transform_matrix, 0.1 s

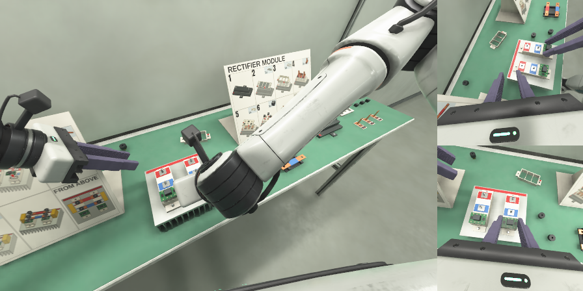R 382 5 94, 55 17 -82, 30 -95 0, 43. L 430 185 148, 39 -47 -79, -77 -64 0, 35. Base. Camera 149 -12 473, 67 -10 -73, -15 -99 0
right matrix: 0.782 0.298 0.547 0.382 0.243 -0.955 0.171 0.005 0.573 -0.001 -0.819 0.094; gripper: 0.043
left matrix: 0.507 -0.766 0.395 0.430 -0.605 -0.643 -0.470 0.185 0.614 -0.001 -0.789 0.148; gripper: 0.035
base: 0.000 0.000 0.000

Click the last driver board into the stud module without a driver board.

right matrix: 0.782 0.298 0.548 0.382 0.243 -0.955 0.172 0.005 0.574 -0.002 -0.819 0.094; gripper: 0.056
